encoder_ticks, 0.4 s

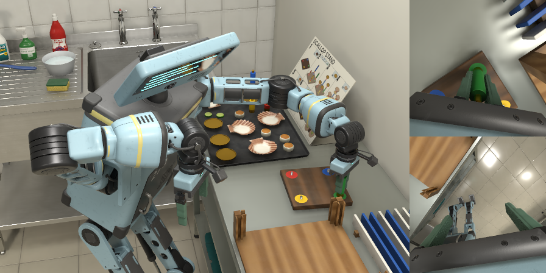R joints 13 134 32 124 137 -80 46, 334 -275 1190, 0 0 -100, 0 -100 0, 110. L joints 109 31 -91 66 89 -88 -162, 619 244 959, 0 0 -100, -28 -96 0, 23. Torso joints 454. Base. Camera 807 -1209 2092, -35 76 -55, 91 42 -1
2197,3574,2412,3460,3604,1134,2570,110,3286,2397,1017,2795,3061,1052,210,23,454,0,0,2048

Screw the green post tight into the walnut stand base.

2197,3574,2412,3460,3604,1134,2570,110,3284,2400,1020,2798,3059,1054,172,13,454,0,0,2048
